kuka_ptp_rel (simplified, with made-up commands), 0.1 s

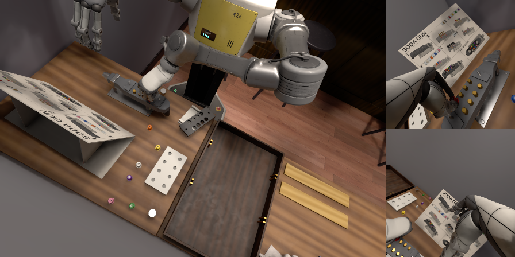R joints 89 81 -42 109 -91 98 -130, 514 -258 374, 0 0 -100, 100 0 0, 104, tips 9 -10 133, 25 112 135, 7 113 135, -11 113 131. L joints 106 29 -94 125 54 -67 102, 494 -147 121, 0 0 -100, -87 50 0, 2, tips 17 -38 134, 17 -64 135, 7 -49 68, -11 -47 60. Torso joints 654. Base. Camera 882 40 766, -46 1 -89, -34 92 19

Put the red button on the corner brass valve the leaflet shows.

L: PTP_REL {A1 -0.46, A2 -0.17, A3 -0.29, A4 -0.06, A5 -0.64, A6 -0.04, A7 0.18}
L: GRIP(0.0)
